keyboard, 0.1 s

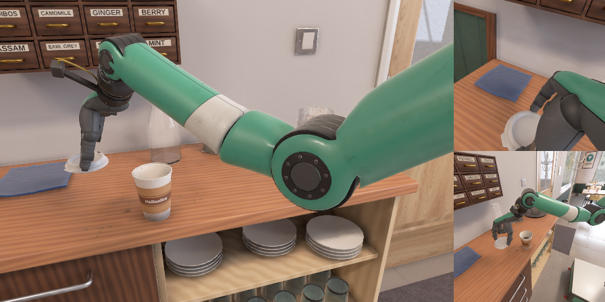R -318 260 635, -32 94 -13, -39 -1 92, 46, tips 21 14 154, 21 104 155, 9 56 79. Camera 1305, -1 38 93, 100 2 0

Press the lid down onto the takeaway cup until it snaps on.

> d22 r8 s4 x15
